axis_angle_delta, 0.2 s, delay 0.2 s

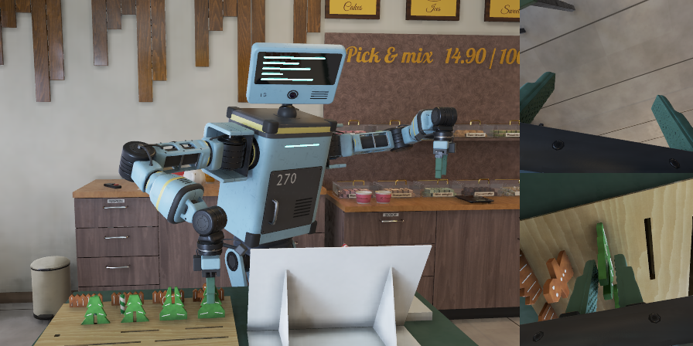R 293 -520 882, 0 0 -100, 84 -55 0, 20. L 415 431 1151, 0 -1 -100, -35 94 0, 110. Base. Camera 1323 -1241 1367, -75 65 -12, 66 76 0

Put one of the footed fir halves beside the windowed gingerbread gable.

right position: 0.0 0.0 0.3; gripper: 0.7
base: 0.0 0.0 0.0
